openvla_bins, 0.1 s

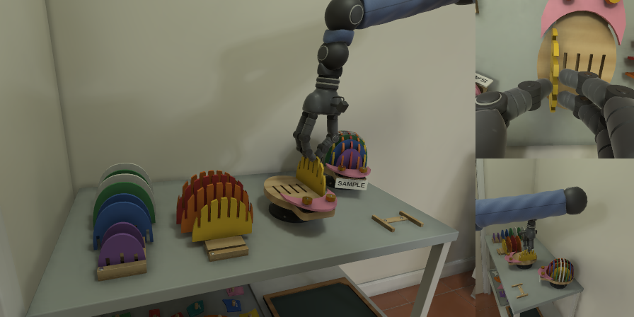R 217 -17 818, -11 95 29, -94 -1 -34, 6, tips 0 -14 176, 15 14 178, -15 14 178. Camera 1216, 5 -95 -32

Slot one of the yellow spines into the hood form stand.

128 128 128 128 128 128 18 128 127 128 128 128 128 128 128 128
